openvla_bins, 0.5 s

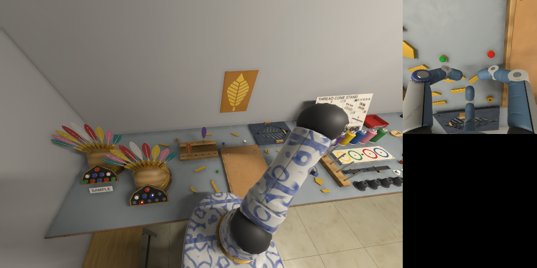R 516 191 752, 0 67 74, -83 -41 37, 31, tips 0 -23 132, 20 12 133, -21 12 133. Base. Camera 1609, 0 -67 -74

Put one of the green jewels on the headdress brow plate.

181 157 144 128 128 128 56 128 128 128 128 128 128 128 128 128 128 128 128
